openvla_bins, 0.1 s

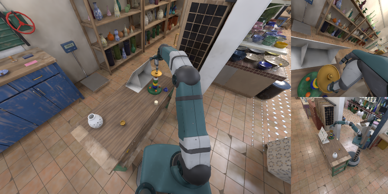R 96 -272 875, 0 62 79, -10 -78 62, 50, tips 15 3 125, 15 92 126, 6 44 74. Base. Head 7 52. Camera 847, 0 -62 -79

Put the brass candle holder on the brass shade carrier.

118 139 120 128 126 125 109 128 129 128 128 127 128 128 128 128 128 128 128 128 128
